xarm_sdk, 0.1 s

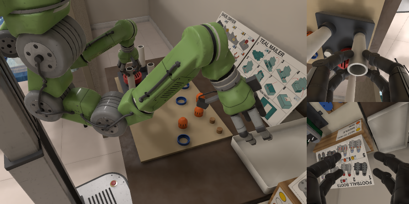R 447 -492 417, 44 -36 -82, 62 78 0, 60, tips 18 -38 147, 18 38 147, -18 38 147, -18 -38 147. L 393 213 214, 6 27 -96, -100 7 -4, 14, tips 19 15 146, 18 -15 146, -18 -15 146, -18 15 145. Base. Camera 64 -731 839, 33 69 -65, 88 -47 -6
right.set_servo_cartesian([447.2, -491.7, 417.3, -179.7, 34.6, 141.5])
right.set_gripper_position(404)
right.move_thumb(18.4, -38.1, 146.8)
right.move_index(18.4, 37.8, 146.5)
right.move_middle(-18.4, 37.8, 146.5)
right.move_ring(-18.4, -37.9, 146.5)
left.set_servo_cartesian([393.0, 212.9, 214.3, -177.5, 15.7, -93.3])
left.set_gripper_position(94)
left.move_thumb(19.5, 14.8, 146.0)
left.move_index(18.4, -15.2, 146.2)
left.move_middle(-18.4, -14.7, 145.8)
left.move_ring(-18.4, 15.1, 145.1)
base.move(0.0, 0.0, 0.0)

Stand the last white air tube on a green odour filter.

right.set_servo_cartesian([447.2, -491.6, 417.3, -179.7, 34.6, 141.5])
right.set_gripper_position(406)
right.move_thumb(18.4, -38.4, 146.9)
right.move_index(18.4, 38.2, 146.6)
right.move_middle(-18.4, 38.2, 146.5)
right.move_ring(-18.4, -38.2, 146.6)
left.set_servo_cartesian([393.0, 212.8, 212.8, -177.5, 15.7, -93.3])
left.set_gripper_position(111)
left.move_thumb(18.9, 16.2, 145.9)
left.move_index(18.4, -17.1, 146.1)
left.move_middle(-18.4, -14.8, 145.5)
left.move_ring(-18.4, 16.7, 145.1)
